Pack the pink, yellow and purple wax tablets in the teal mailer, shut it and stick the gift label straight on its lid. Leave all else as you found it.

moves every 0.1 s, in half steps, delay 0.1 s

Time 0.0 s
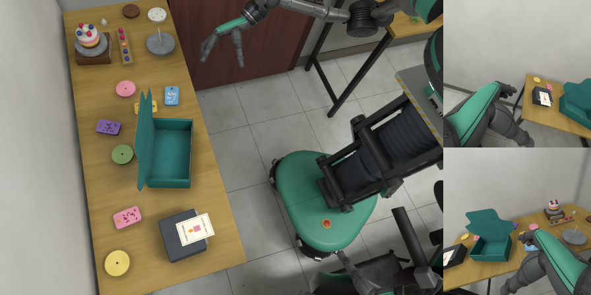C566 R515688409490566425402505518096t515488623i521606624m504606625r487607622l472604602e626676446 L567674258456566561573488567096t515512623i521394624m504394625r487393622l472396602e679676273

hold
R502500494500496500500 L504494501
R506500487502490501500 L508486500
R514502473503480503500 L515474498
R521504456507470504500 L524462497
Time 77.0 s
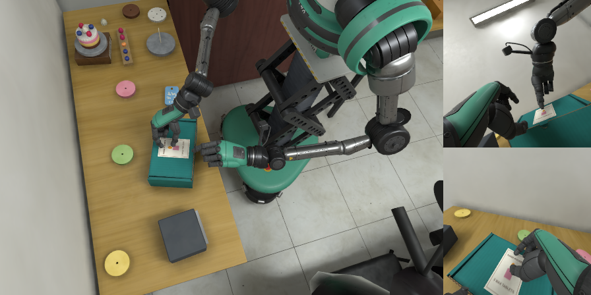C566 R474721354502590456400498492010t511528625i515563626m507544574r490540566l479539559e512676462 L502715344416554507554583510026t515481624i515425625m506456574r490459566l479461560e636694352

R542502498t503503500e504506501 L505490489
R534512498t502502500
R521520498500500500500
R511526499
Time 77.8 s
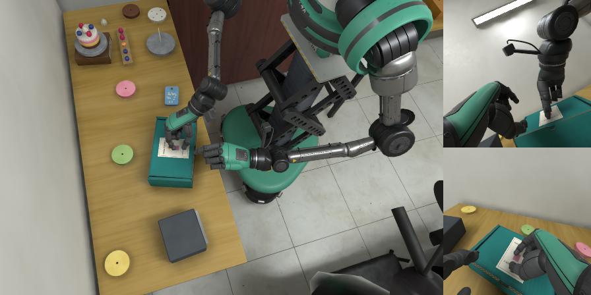C566 R482725354500590456400496492006t515532624i515563626m507544574r490540566l479539559e514679462 L502714342416554507554584510025t515481624i515425625m506456574r490459566l479461560e637693351

R498510499
hold
Ri500500499
hold
Rt499498500
L499502498
hold
Ri500500501
Rt498498501
hold
R500508500
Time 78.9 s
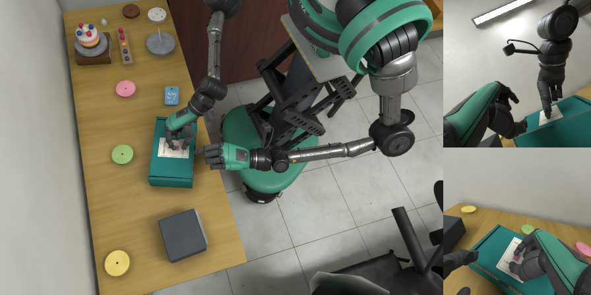C566 R482725354500590456400497492006t515532624i515562626m507544574r490540566l479539559e514679462 L502714342416554507554584510025t515481624i515425625m506456574r490459566l479461560e636694351

R500502500
R499490502
R503474511499502502500
R507458527499504502500t500497500i500503500
R515450546499508504500t501492500i500509500e484498541
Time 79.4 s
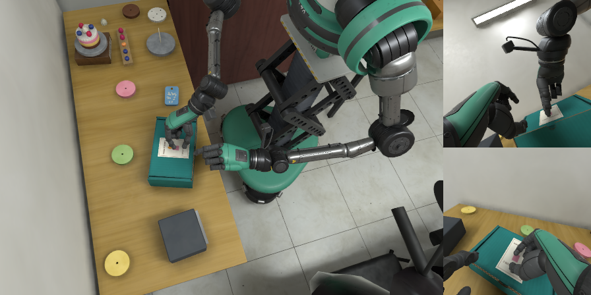C566 R482723355500590456400496492008t514530625i515562626m507544574r490540566l479539559e514679463 L502714342416554507554583510025t515481624i515425625m506456574r490459566l479461560e636694351

R521448564497512503500t501490500i500512500e484500554
R526452581496514505500e489504566
R528456588496514505500e494506569
R526460581496512505500e496504562 L500500500
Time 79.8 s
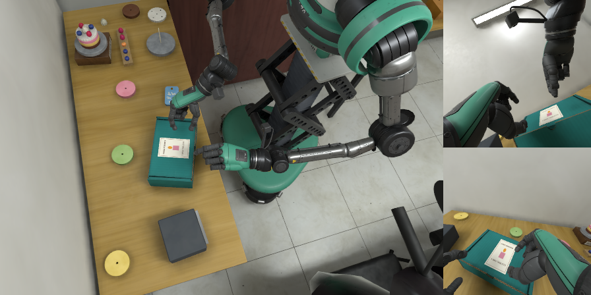C566 R486712368494589455400493500022t515521625i516573626m507544574r490540566l479539559e511679475 L502714342416554507554584510025t515481624i515425625m506456574r490459566l479461560e636693351

R522466567499512504500
R515478546499508502500
R509488528499504502500
R502494513
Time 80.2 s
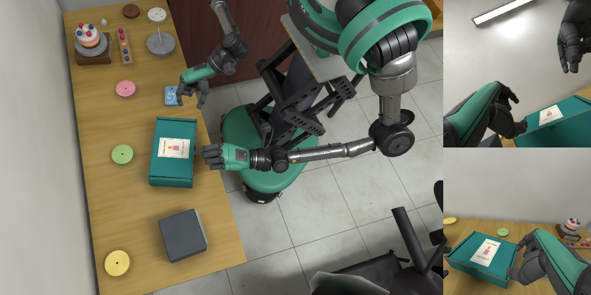C566 R491705382487588454401490509024t515520625i515574626m507544574r490540566l479539559e511680485 L502714342416554507554584510025t515481624i515425625m506456574r490459566l479461560e636694351

hold
hold
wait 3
R501500498
hold
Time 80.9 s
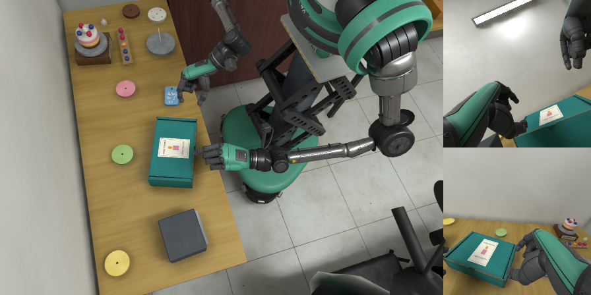C566 R491704383486588454401489509024t515520625i515574626m507544574r490540566l479539559e511680487 L502714342416554507554584510025t515481624i515425625m506456574r490459566l479461560e636694351

hold
hold
hold
hold
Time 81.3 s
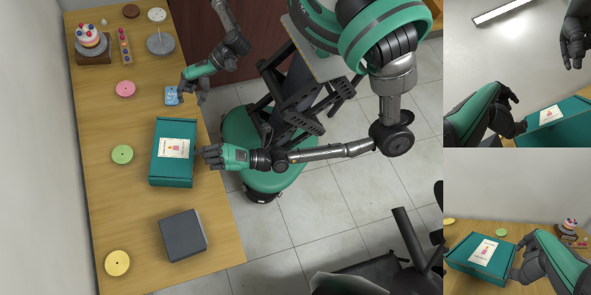C566 R491705383486588454401489509024t515520625i515574626m507544574r490540566l479539559e511680487 L502714342416554507554584510025t515481624i515425625m506456574r490459566l479461560e636694351

hold
hold
hold
hold
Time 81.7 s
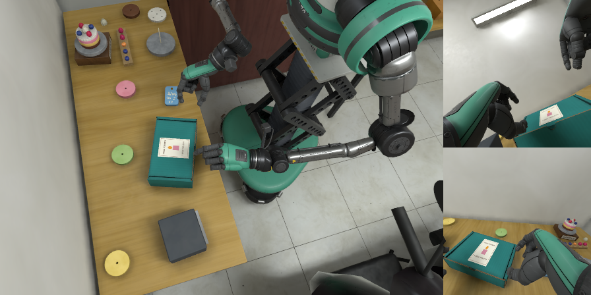C566 R491705383486588454401489509024t515520625i515574626m507544574r490540566l479539559e511680487 L502714342416554507554584510025t515481624i515425625m506456574r490459566l479461560e636694351

done
